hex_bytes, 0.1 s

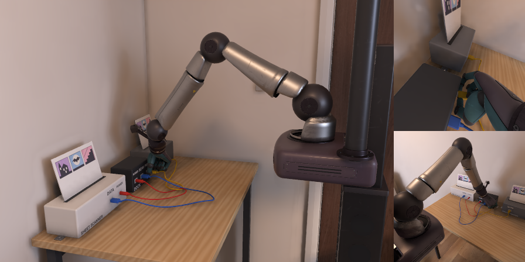R -187 523 1414, -34 94 -2, 36 15 92, 3, tips 14 35 105, 24 60 108, 6 46 62, -10 43 56, -22 42 51. Base. Camera 551, 0 24 97, 100 1 0

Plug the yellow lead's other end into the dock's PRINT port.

800800800800800800FFF8088247E48067F07E8800800800800800800800800800800800800
